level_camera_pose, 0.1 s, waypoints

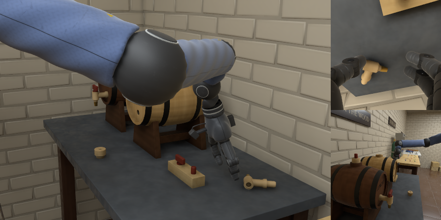R 196 462 1084, 30 94 14, -18 -9 98, 73, tips 0 -49 177, 15 47 178, -15 47 178. Camera 521, 0 26 97, 100 -1 0
R549616521530594514482491598073t500500500i500500500m500500500

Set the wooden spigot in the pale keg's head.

R557611520533595501521492598073t500500501
